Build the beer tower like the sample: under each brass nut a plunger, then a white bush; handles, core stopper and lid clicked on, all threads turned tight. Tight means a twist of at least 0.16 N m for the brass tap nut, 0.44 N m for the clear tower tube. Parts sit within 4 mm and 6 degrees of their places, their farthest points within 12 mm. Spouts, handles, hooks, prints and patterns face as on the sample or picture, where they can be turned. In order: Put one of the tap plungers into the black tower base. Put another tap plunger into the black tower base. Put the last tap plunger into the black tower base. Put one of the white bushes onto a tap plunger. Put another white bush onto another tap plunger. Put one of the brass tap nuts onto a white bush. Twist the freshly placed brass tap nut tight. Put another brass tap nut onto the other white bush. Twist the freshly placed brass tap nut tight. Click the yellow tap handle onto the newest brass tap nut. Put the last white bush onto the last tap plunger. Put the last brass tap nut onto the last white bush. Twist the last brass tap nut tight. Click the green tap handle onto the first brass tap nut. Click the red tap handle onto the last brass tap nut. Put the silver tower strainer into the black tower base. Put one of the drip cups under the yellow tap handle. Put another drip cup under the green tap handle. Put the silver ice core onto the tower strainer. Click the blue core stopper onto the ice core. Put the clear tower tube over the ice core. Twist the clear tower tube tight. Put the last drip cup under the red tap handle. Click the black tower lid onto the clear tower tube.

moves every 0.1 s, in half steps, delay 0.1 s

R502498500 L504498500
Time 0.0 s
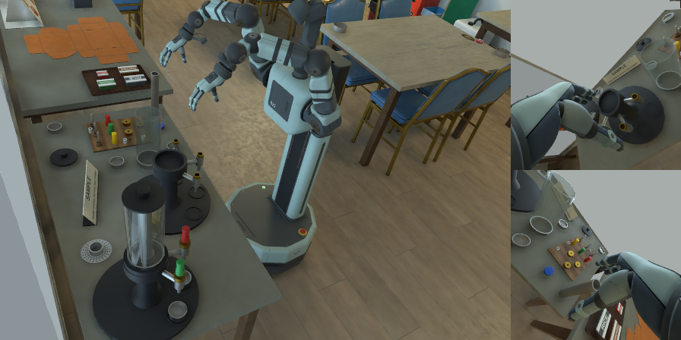C541 R446724662500600500417500444081t513490603i518589604m503590605r489590602e517655648 L487698554500600499582500557080t513510603i518411604m503411605r489410602e577653567

hold
Ri501500500r500491501
Rm501500500r500464495
Ri502500500m502500500r502446473
Rr502455456
Rr502478459
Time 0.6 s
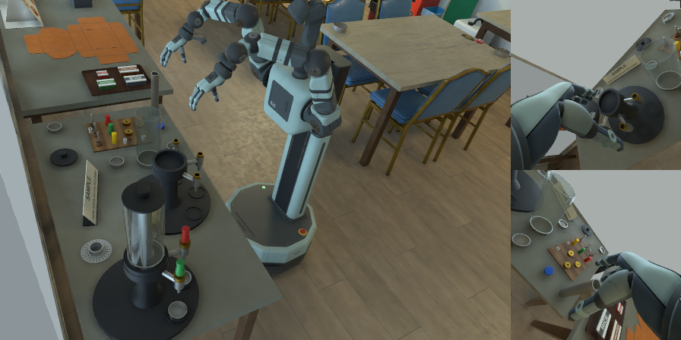C541 R446724662500600500417500444081t513490603i519589604m505590605r490545589e517655648 L487698554500600499582500557080t513510603i518411604m503411605r489410602e577653567

Rr501496477
hold
Ri500499501r500500497
R493506491t500503501i500494501m500496500 L511500489
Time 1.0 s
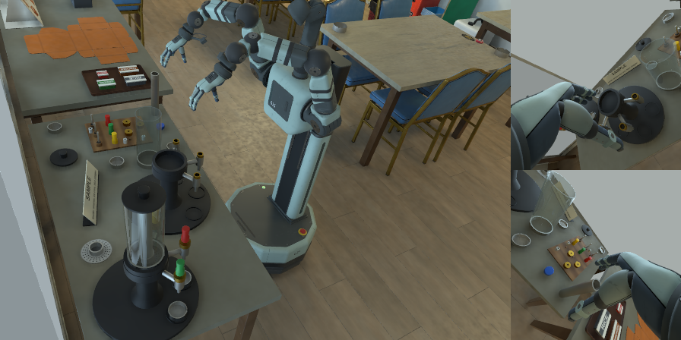C541 R446724662500600500417500444081t513489603i520589604m505590605r492534557e517655648 L487698554500600499582500557080t513510603i518411604m503411605r489410602e577653567

R478520480t500507501i500490501m500493500 L525500470
R457536464t500510501i500489500m500490500 L543498447
R438550451t500511500m500489500 L558498429
R430556444t500511500i500494499m500489500 L567500419500498500500
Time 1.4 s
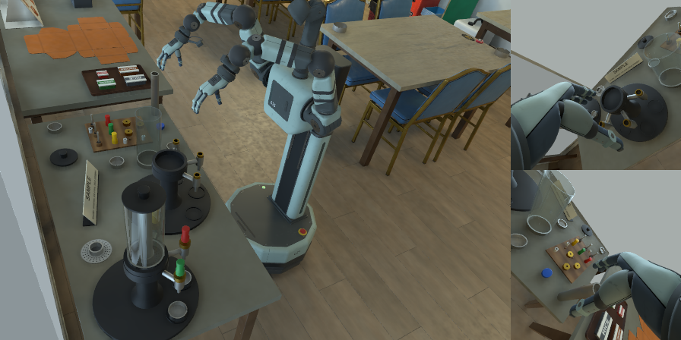C541 R439730657500600500417500444069t513497605i520577606m505582605r491534555e510660646 L493698546500600499582501557080t513510603i518411604m503411605r489410602e584653561

R428558444t500511500i500493500m500489500 L569498417
R438550453t500511500i500490500m500488500 L569498419500498500500
R453538464t500511500i500489500m500489500 L569496419500498500500
R472522478t501515499i500493500m500494499r500500499 L569498419500496500500
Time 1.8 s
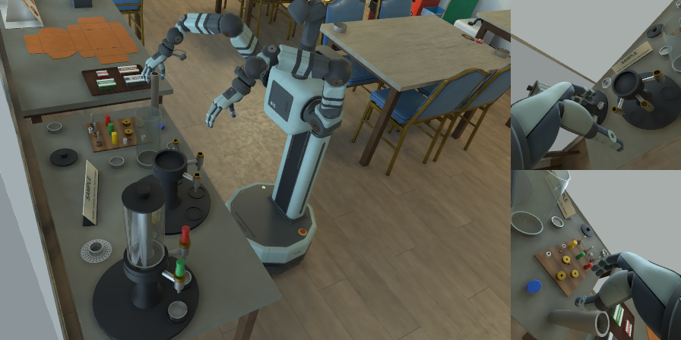C541 R424741647500600501417500444045t513510604i520568605m505568605r491534555e500668643 L506699529500600500582500558080t513510603i518411604m503411605r489410602e597654552

Rt500499500i501500500m500499500r500501500 L569498419
Rt500499500i500499500m500499500r500500501 L569498417500498500500
Rt500503500i500497500m500498500r500500501 L567496417500498500500e538526459
R502498500t502525494i499487498m500488497r500500498 L567498419e530534448
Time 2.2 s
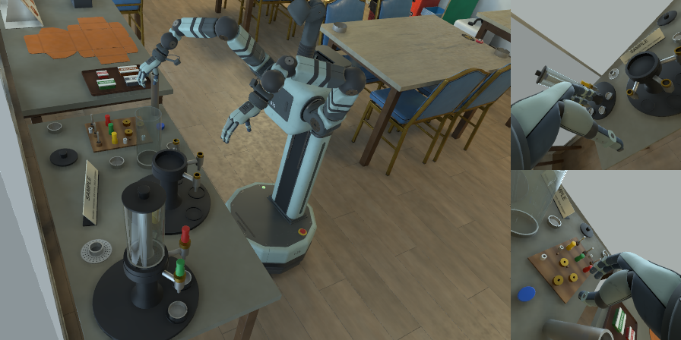C541 R422743644500600500417500444037t513515604i520564605m505564605r491534556e499669643 L521698512500600500581500559080t513510603i518411604m503411605r489410602e607657545

Rt500501500i500499500m500499500r500500499 L567500419500498500500e528534454
L565500419500498500500e524524472
Rr500500501 L567498421500498500500e520518482
L558496433e513512487
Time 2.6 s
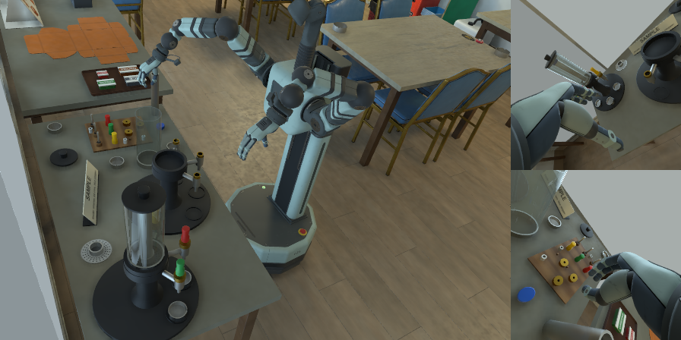C541 R422743644500600501417500444028t513520604i520561605m505561605r491534555e499669643 L534699494499600500580500560080t513510603i518411604m503411605r489410602e614663538

L544498450e505508490
L527498470498498500500e501504494
L511498489
hold
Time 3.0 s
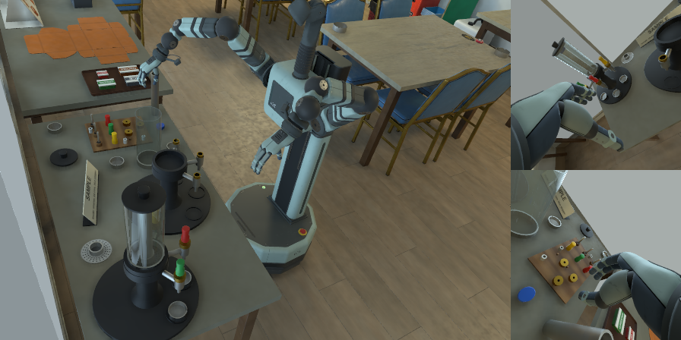C541 R422743644499600501417500444033t513517604i520562605m505562605r491534555e499669643 L542698484499600500579500561080t513510603i518411604m503411605r489410602e615665537

hold
hold
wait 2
R502498504 L504498504
hold
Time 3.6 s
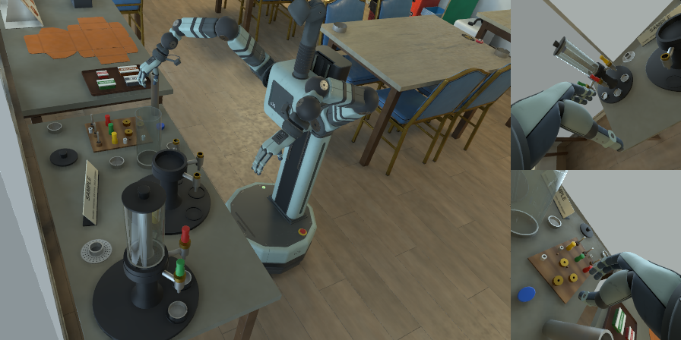C541 R422743644500600501417500444033t513517604i520562605m505562605r491534555e499669643 L542698484500600500579500561080t513510603i518411604m503411605r489410602e615664537

hold
hold
L500498502
B503503499
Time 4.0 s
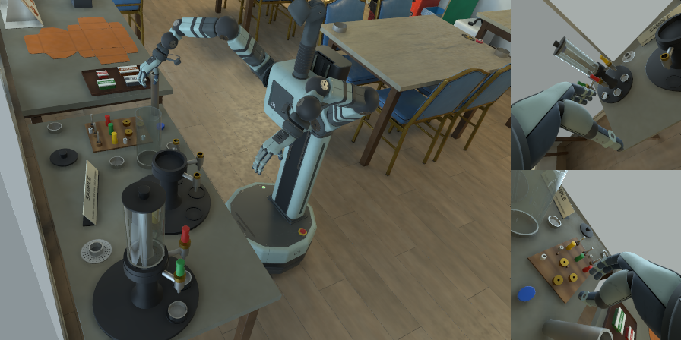C541 R422743645499600501417500444033t513517604i520562605m505562605r491534555e499669643 L542698485500600500579500561080t513510603i518411604m503411605r489410602e616664537

B511509497
B521518493
B532527490
B540535488
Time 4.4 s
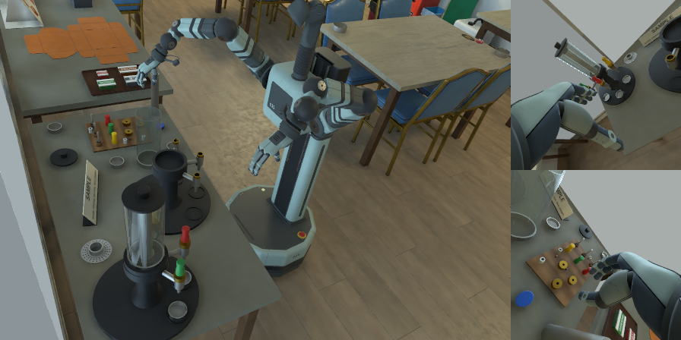C541 R419743639500600500416500445033t513517604i520562605m505562605r491534555e496669635 L537697477499600499580501560080t513510603i518411604m503411605r489410602e610664526

B545539487
L504500498 B548541485
B548541485
L503496506500500500500 B546538486
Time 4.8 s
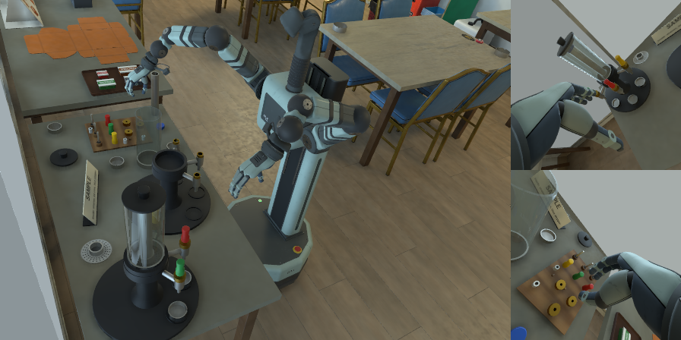C541 R412743619500600501414500449033t513517604i520562605m505562605r491534555e489669614 L523698452500600500583500556080t513510603i518411604m503411605r489410602e599664501

B540534487
B533528490
B523520493
B513511496
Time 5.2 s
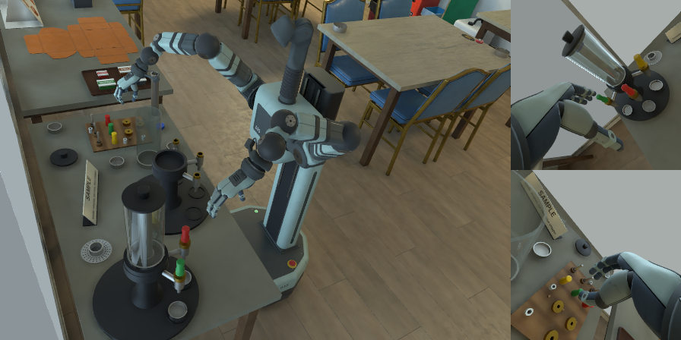C541 R407743606500600501413500451033t513517604i520562605m505562605r491534555e483669599 L512699436500600501584500554080t513510603i518411604m503411605r489410602e590664482

hold
hold
hold
hold
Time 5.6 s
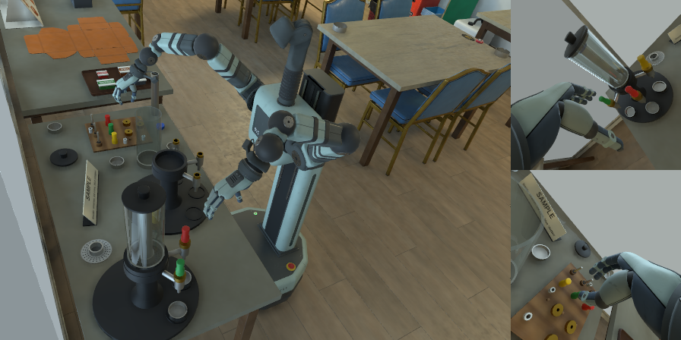C541 R407743607499600500412500452033t513517604i520562605m505562605r491534555e483669598 L512697437499600500585501553080t513510603i518411604m503411605r489410602e590664481

hold
hold
hold
hold
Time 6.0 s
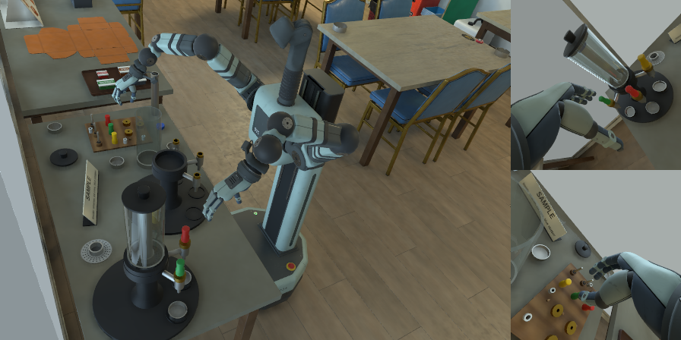C541 R406743606500600501412500452033t513517604i520562605m505562605r491534555e483669598 L511698435500600500585500553080t513510603i518411604m503411605r489410602e589664481

hold
hold
R483512493t500502500i500498500m500499500
R463528485t500505500i500495500m500495500
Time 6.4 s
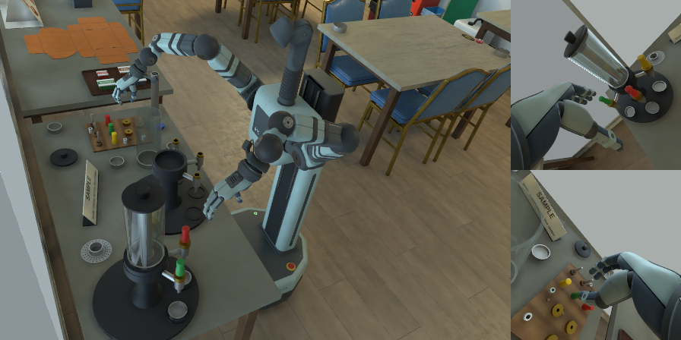C541 R405744605499600501412500452032t513517604i520562605m505562605r491534555e482670598 L512698436500600500585500553080t513510603i518411604m503411605r489410602e589664481

R442544477t500505500i500495500
R434550474t500505500i500495500m500495500
R455536482t499500500i500499500m501500500
R484512495t501513497i499493498m500494498r500500499
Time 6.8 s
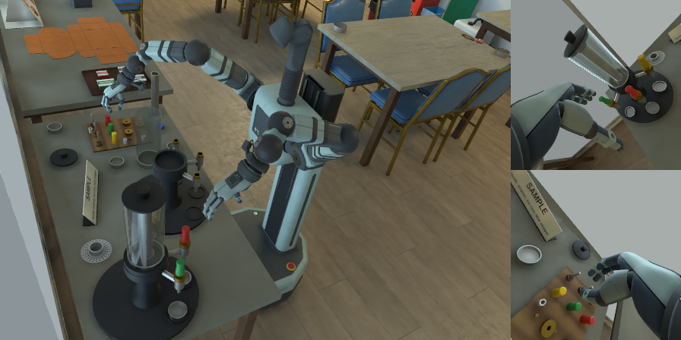C541 R393753601500600501413501452022t513522604i520556605m505557605r491534555e474678600 L511698436500600500585500553080t513510603i518411604m503411605r489410602e589664481

Rt500501500i500498500m500499500r500500501
Rt500504499i500498499m500498499r501500500
Rt501515495i499492498m500493498r500500499
Rt500501500i500499500m500499500r500500499
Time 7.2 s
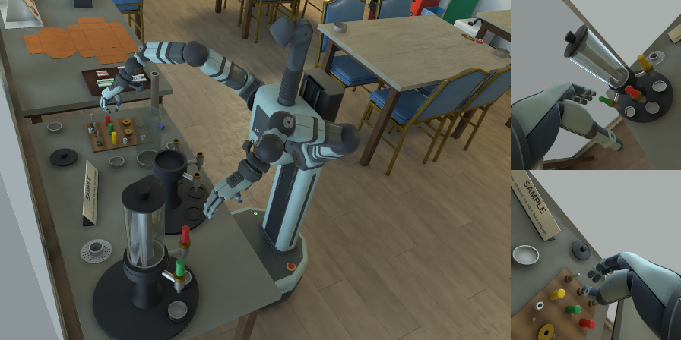C541 R394753601499600501412500452011t513529603i519552604m505553604r492534555e474678600 L512698436500600500585500553080t513510603i518411604m503411605r489410602e590664481

R500502500t501509497i499496499m499495499r500500498
R500502502t499489503i501506502m500504502r500500501
hold
hold
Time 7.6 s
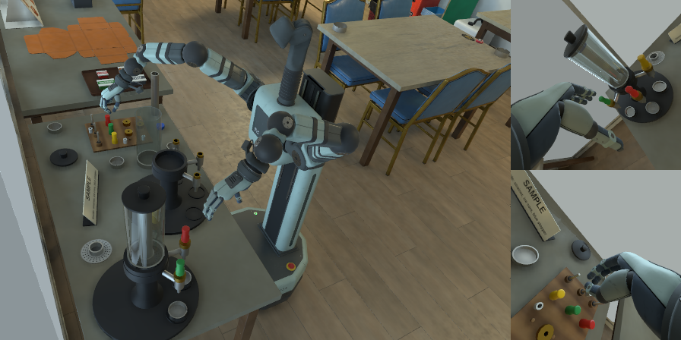C541 R393753601500600501412500452012t513528603i520553605m505553605r492534555e473679600 L512698436500600500585500553080t513510603i518411604m503411605r489410602e589664481

Rt500496501
hold
hold
R500504500
R496512500e491506509
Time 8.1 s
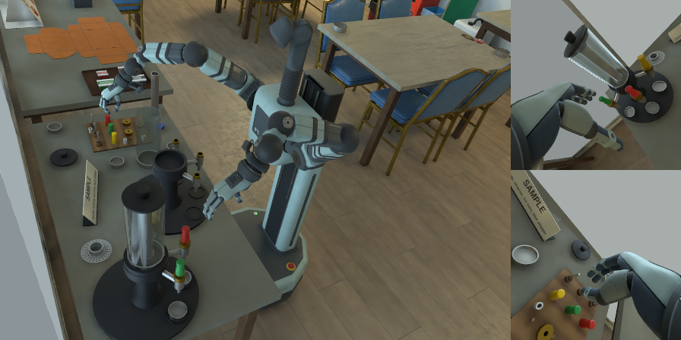C541 R393753601500600501412500452018t513524604i520555606m505554605r492534555e473679600 L512698436500600500585500553080t513510603i518411604m503411605r489410602e589664481

R490522499500498502500e489508517
R486528499500496504500e486508523
R484536499502496504500e484510527
R482540495502498504500e483512533
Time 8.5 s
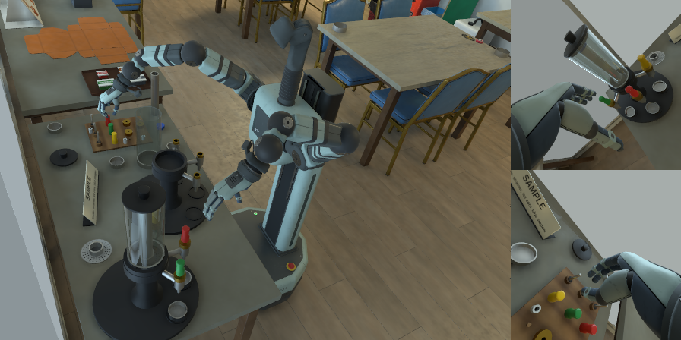C541 R390760600498600501414499450018t513524604i520555606m505554605r492534555e471680604 L512698436500600500585500553080t513510603i518411604m503411605r489410602e589664481

R483540491501498506500e483514537
R483538489501498506500e483514541
R483534487501498506500e480516545
R483530485e482518547
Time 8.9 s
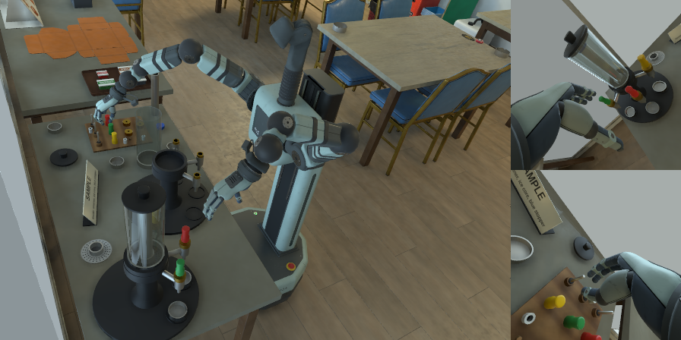C541 R386768598494600502414496449018t513524604i520555606m505554605r492534555e467682613 L512698436500600500585500553080t513510603i518411604m503411605r489410602e589664481

R485522483502500504500e484520549
R489510485502502504500e488518551
R493500487e490518549
R495490492500504500500e492518549
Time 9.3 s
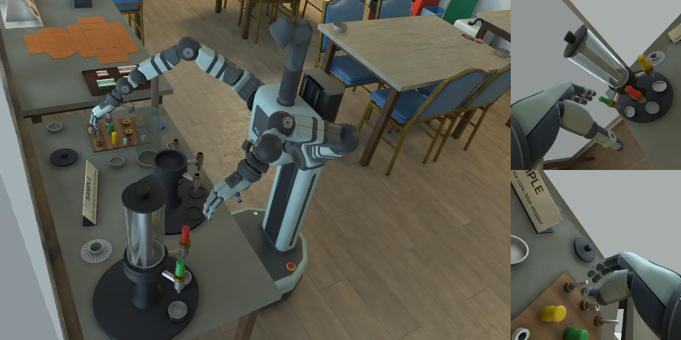C541 R383771594492600503414495449018t513524604i520555606m505554605r492534555e465686624 L512698436500600500585500553080t513510603i518411604m503411605r489410602e589664481

R498484496e492520547
R500476500498502496500e496518546
R504472504498502496500e496518542
R505470508498502496500e499516538
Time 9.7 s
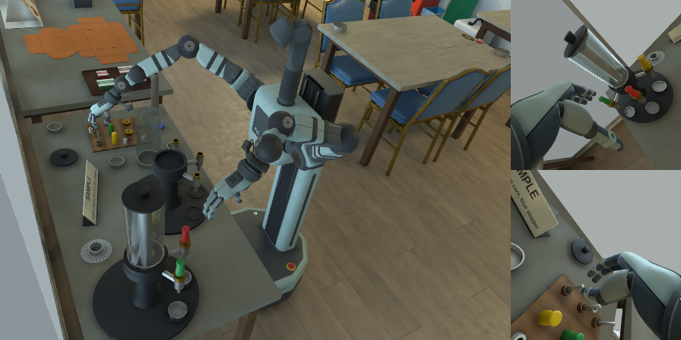C541 R383767594495600503413497451018t513524604i520555606m505554605r492534555e464689634 L512698436500600500585500553080t513510603i518411604m503411605r489410602e589664481

R507470511498502496500e501514534
R509470513497502494500e500514528
R509474513e500512522
R509478511498500496500e501508516
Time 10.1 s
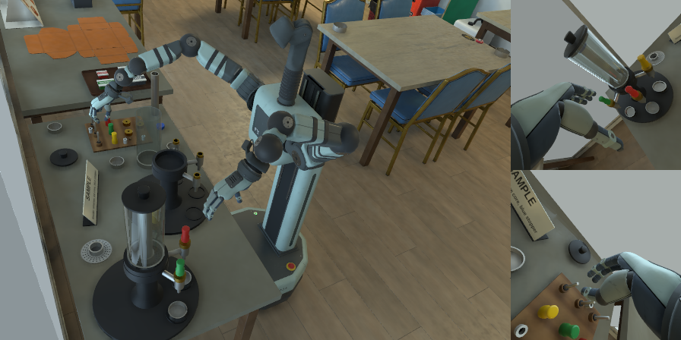C541 R384762596498600501412499452018t513524604i520555606m505554605r492534555e465691641 L512698436500600500585500553080t513510603i518411604m503411605r489410602e589664481

R507484509e501506510
R506492504498500498500
R502496502
hold
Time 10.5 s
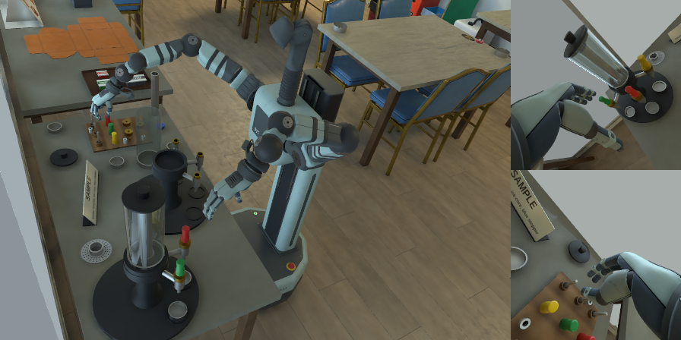C541 R385760597500600500412500452018t513524604i520555606m505554605r492534555e465692643 L512698436500600500585500553080t513510603i518411604m503411605r489410602e589664481

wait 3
R504498500
R504496500
hold
hold
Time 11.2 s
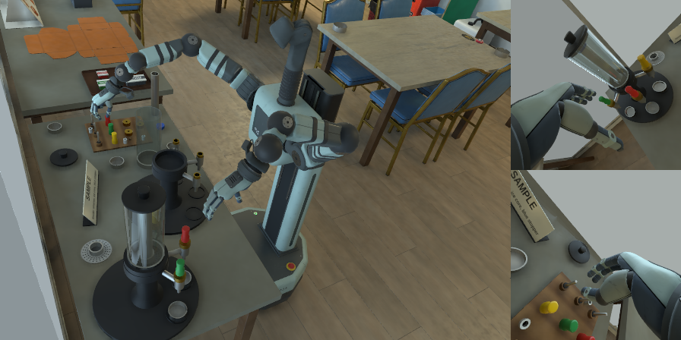C541 R385760597500600500412500452018t513524604i520555606m505554605r492534555e465692643 L512698436500600500585500553080t513510603i518411604m503411605r489410602e589664481

R502500500
R492510495
R479522490
R471540486
R469552483
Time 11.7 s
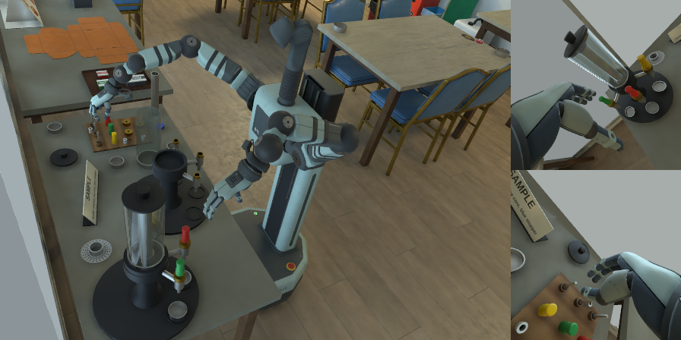C541 R382763596500600500412500452018t513524604i520555606m505554605r492534555e463695638 L512698436500600500585500553080t513510603i518411604m503411605r489410602e589664481

R481550488
R494536496
R502518502
hold
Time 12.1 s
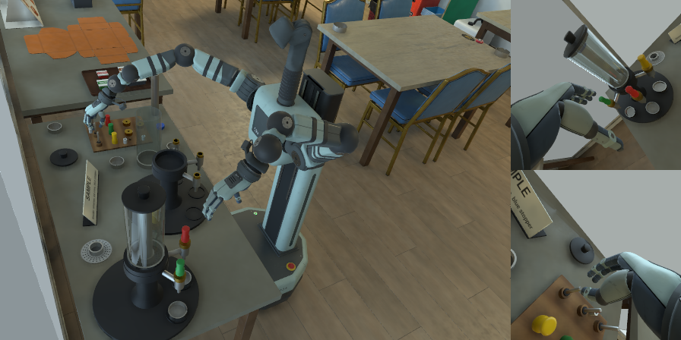C541 R378772594500600500412500452018t513524604i520555606m505554605r492534555e460700635 L511698436500600500585500553080t513510603i518411604m503411605r489410602e589664481

hold
hold
R504514502
R506530504500498500500
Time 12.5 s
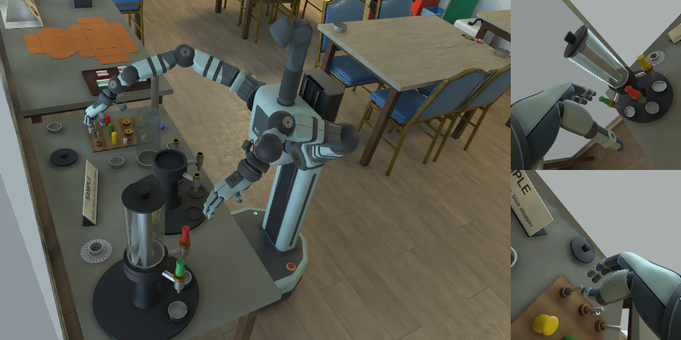C541 R379773594500600500412500452018t513524604i520555606m505554605r492534555e460701635 L512698436500600500585500553080t513510603i518411604m503411605r489410602e589664481

R505538506
R504534504
R504522500
hold
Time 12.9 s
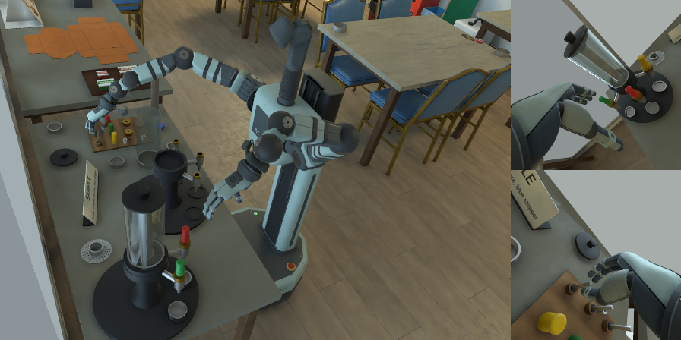C541 R379780595500600500413500451018t513524604i520555606m505554605r492534555e459704635 L512698436500600500585500553080t513510603i518411604m503411605r489410602e589664481

R502498500
Rt500502500i500498500m500498500
Rt500505500i500494500m500495500
R502500500t500505500
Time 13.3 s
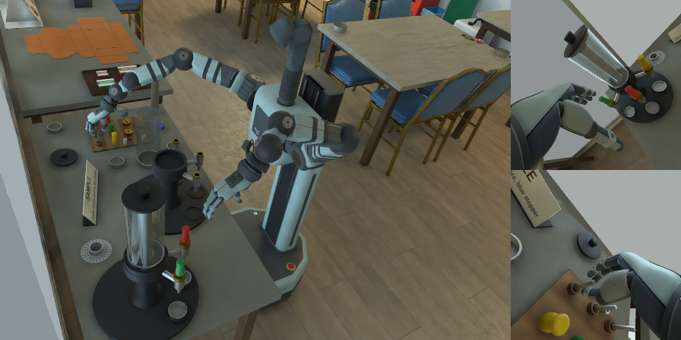C541 R379781595500600500413500451015t513525604i520553606m505553605r492534555e459704635 L512698436500600500585500553080t513510603i518411604m503411605r489410602e589664481

Rt500505500i500494500m500495500
Rt500504500i500494500m500495500
Rt500504500i500494500m500495500
Rt500504500i500494500m500495500
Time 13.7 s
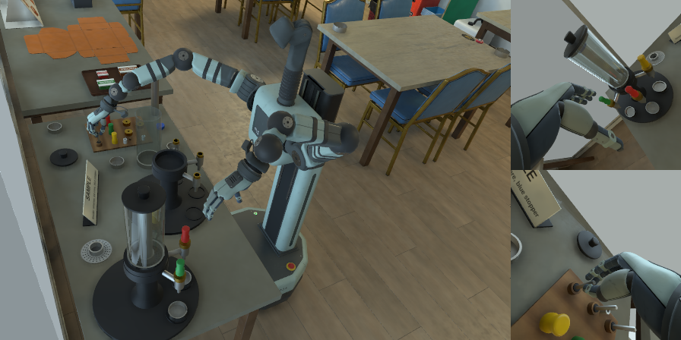C541 R379781595500600500413500451003t513530605i520546606m505547606r492534555e459704635 L512698436500600500585500553080t513510603i518411604m503411605r489410602e589664481

Rt500501499i500498499m500499499
Rt500504498i499498498m500498498r500500499
Ri499499499r500500497
Rt500507499i500499500m500496499
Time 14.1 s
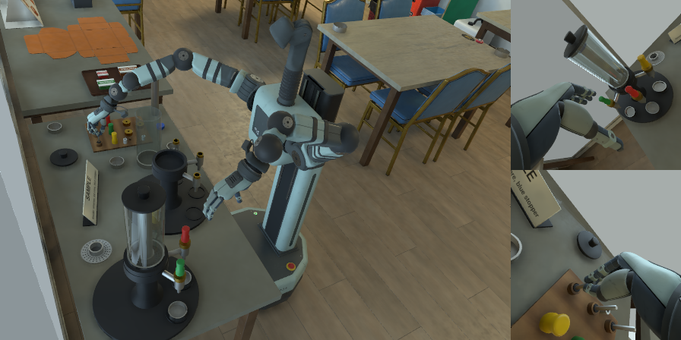C541 R379781595500600500413500451000t513531604i519541605m506546605r492534554e459704635 L512698436500600500585500553080t513510603i518411604m503411605r489410602e589664481

hold
Ri501501500r500501498
hold
hold
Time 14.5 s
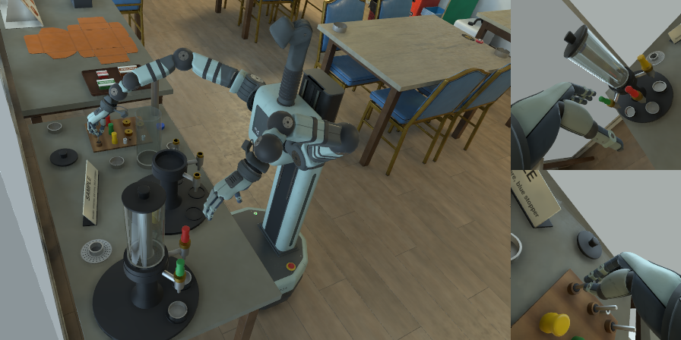C541 R379781595500600500413500451000t513532605i520542605m506546606r492535551e459704635 L512698436500600500585500553080t513510603i518411604m503411605r489410602e589664481

R502482502
R504462500
R508442495500496502500
R517432485500492502500
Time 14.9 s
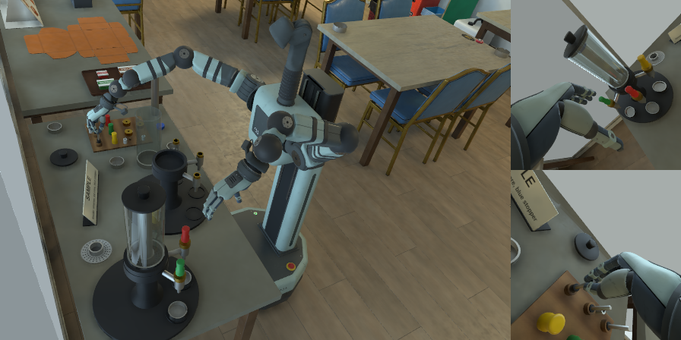C541 R380774594500600500413500450000t513532605i520543605m506547606r492535551e460700636 L511698436500600500585500553080t513510603i518411604m503411605r489410602e589664481

R533424469500484500500
R548420452500478500500
R559422441500476500500e518458505
R565430439500476500500
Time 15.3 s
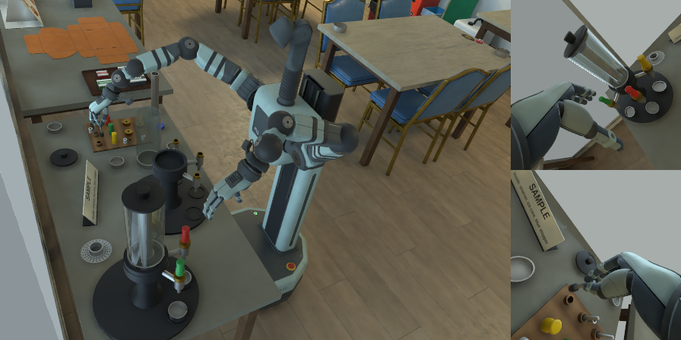C541 R388759585499600500421499439000t513532605i521543605m506547606r492535551e464691638 L512698436500600500585500553080t513510603i518411604m503411605r489410602e589664481

R569436438500476500500
R574440436500478500500
R575444438500478500500
R578446436498478500500
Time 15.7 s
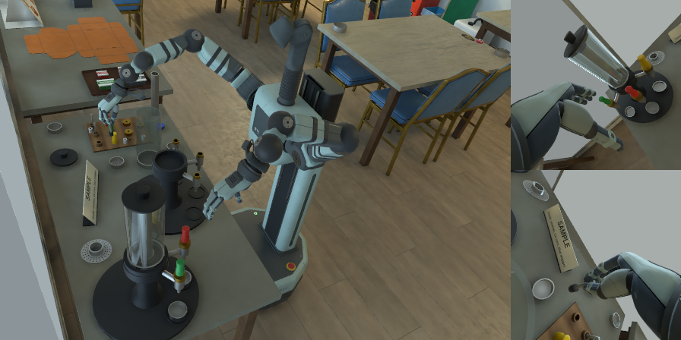C541 R402746571499600500432499427000t513532605i521543605m506547606r492535551e468682638 L512698436500600500585500553080t513510603i518411604m503411605r489410602e589664481

R582450437498478500500m499495497
R581454439500480500500
R583454439500480500500
R585456439500480500500
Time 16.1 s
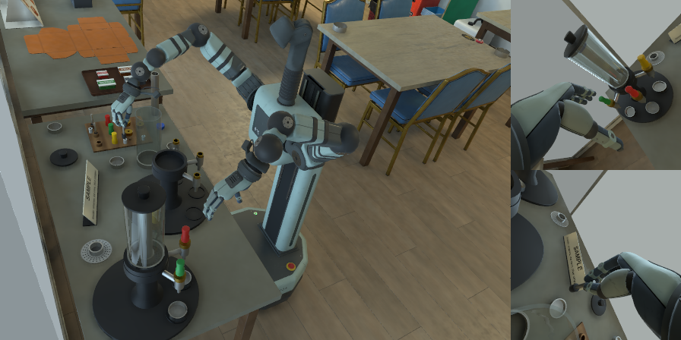C541 R419736558499600499444498417000t513532605i521543605m505546605r492535551e473675635 L512698436500600500585500553080t513510603i518411604m503411605r489410602e589664481

R585458441498480500500
R587460441498480500500e514480477
R587462441500480500500e512482475
R589464441500480500500
